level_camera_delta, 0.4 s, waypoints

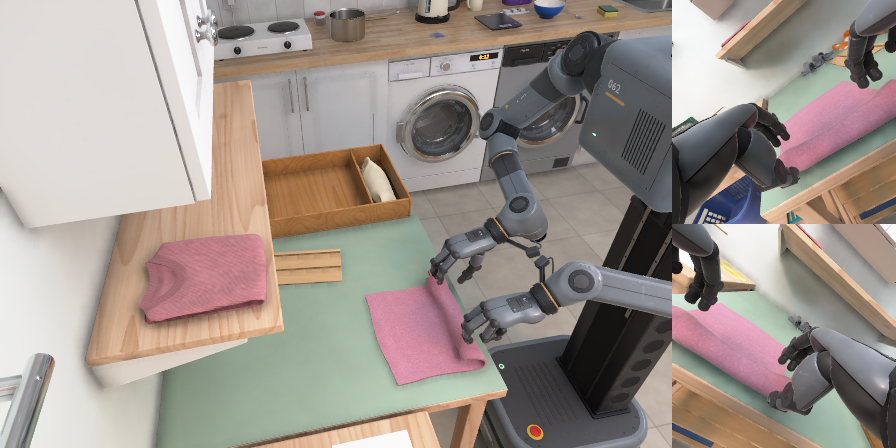R 234 820 769, -32 94 -9, -93 -33 -17, 43, tips 17 17 124, 26 77 125, 6 77 125, -13 40 66. L 266 819 606, -33 94 -2, 93 33 19, 43, tips 17 -17 123, 26 -76 124, 6 -77 124, -13 -40 66. Base. Camera 1699, -3 64 77, 100 5 0

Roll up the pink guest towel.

R512505502497500514502t500499500i500500500m500501500r500500499 L513505502497500515503t500502500i500499500m500499500r500500500 B500500500
